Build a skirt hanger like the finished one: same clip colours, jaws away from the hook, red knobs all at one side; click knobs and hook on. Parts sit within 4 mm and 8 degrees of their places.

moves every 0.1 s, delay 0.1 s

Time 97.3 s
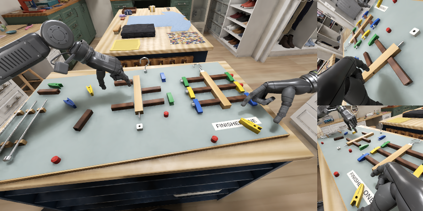C546 R581582322449571451431500573058t515497624i515596626m506543575r490540566l479539560e627566253 L454578353498598521401500489057t515502624i515404626m507456574r490460566l478461559e384547287

L432502483519526499500
L433502483519526498500
L436504484519525497500
L442504486518524496500
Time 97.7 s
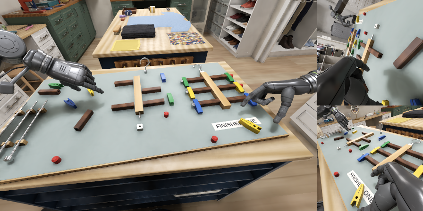C546 R581583322449571452431500573058t515497624i515596626m506543575r490540566l479539560e627566254 L428579347511589544403501523057t515502624i515404626m507456574r490460566l478461559e371552269

L451505488516522495500
L460506491514520494500
L471507493511517494500
L481507496509513495500
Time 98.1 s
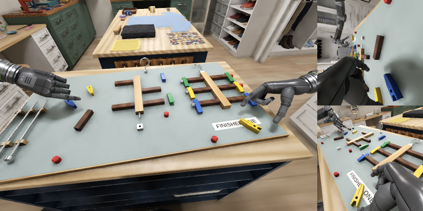C546 R581583322449571452431500573058t515497624i515596626m506543575r490540566l479539560e627566254 L411581344532577556413500549057t515502624i515404626m507456574r490460566l478461559e366554257

L491505497505508497500
hold
hold
hold
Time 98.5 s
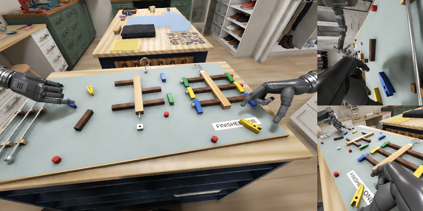C546 R581583322449571451431500573058t515497624i515596626m506543575r490540566l479539560e627566254 L408583343541572557418501558057t515502624i515404626m507456574r490460566l478461559e366555257

hold
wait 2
R501499499 L502499500
hold
hold
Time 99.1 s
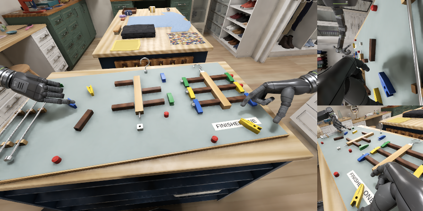C546 R582583322449571452431500573058t515497624i515596626m506543575r490540566l479539560e627566254 L408583343540572557418500558057t515502624i515404626m507456574r490460566l478461559e366555257

hold
R495506494t500502500i500498500 L500506499t500498500i500502500
R490513489t500505500i500496500 L501513499500500501500t500495500i500504500
R487518486i500496500 L501518499i500504500
R488517486t500504500i500496500 L501517499t500496500i500504500
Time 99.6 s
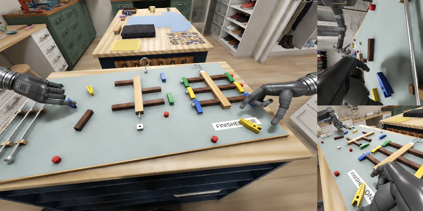C546 R580585320449571451431500573054t515499625i515594626m506543575r490540566l479539560e628567252 L408585343540572557418500558054t515500625i515406626m507456574r490460566l478461559e366555257

R490514489t500504500i500496500 L500514499t500496500i500504500
R493510492t500504500i500496500 L500509500t500496500i500504500
R497504496t500504500i500496500 Lt500496500i500504500
Rt500504500i500496500 Lt500496500i500504500
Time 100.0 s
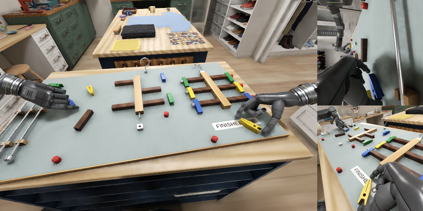C546 R576591316449571452431500573047t515504625i515589626m506543575r490540566l479539560e630569248 L408591343540572557418500557046t515495625i515411626m507456574r490460566l478461559e366556257

R500499499t500504500i500496500 Lt500496500i500504500
Rt500504500i500496500 Lt500496500i500504500
Ri500496500 Lt500501500i500500499
Rt500503500m500500499r500500499 Lt500495500i501506500
